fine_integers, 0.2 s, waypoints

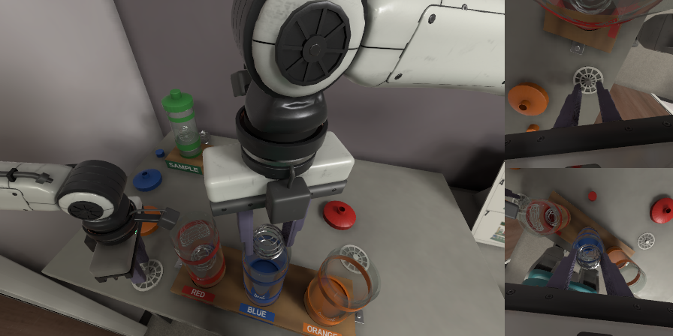R 293 -11 225, 0 0 -100, 26 -97 0, 48. L 304 251 42, -4 13 -99, -97 -26 0, 29. Base. Head 3 45. Camera 151 4 514, 70 4 -71, 5 -100 0
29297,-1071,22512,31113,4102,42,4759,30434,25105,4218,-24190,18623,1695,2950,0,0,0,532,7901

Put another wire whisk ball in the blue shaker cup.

29104,-1081,20712,31117,4096,-42,3599,30441,25107,4177,-24186,18628,1706,2950,-5,-1,0,532,7902
